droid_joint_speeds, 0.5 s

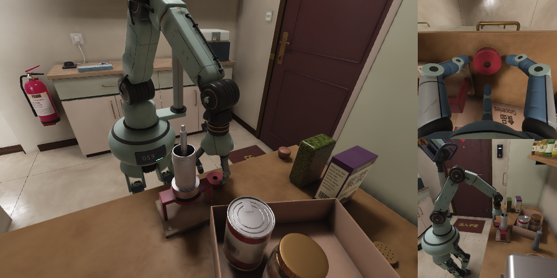R joints -14 21 104 -2 48 -40, 456 119 52, 0 0 -100, 57 82 0, 75, tips 0 -46 147, 39 23 147, -40 23 146. Torso joints 292. Camera 842 -136 474, -72 42 -55, 49 87 3

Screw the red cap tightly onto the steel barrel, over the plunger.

[0.00, 0.04, 0.01, 0.00, -0.05, 0.00, 0.47, 0.000, 0.000, 0.000, 0.000, 0.000, 0.000, 0.000, 0.000, 0.000, 0.000]
